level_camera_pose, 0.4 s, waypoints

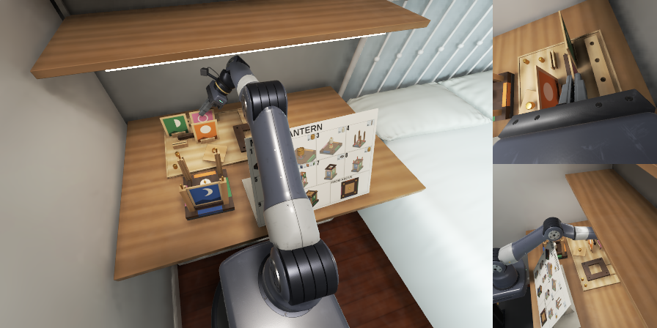R -182 543 677, -68 71 -19, -28 0 96, 4. Base. Camera 655, 0 80 60, 100 0 0
R454636419432571481472500596004 B500500500

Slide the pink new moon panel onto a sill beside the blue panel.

R455632419432571481472500596000
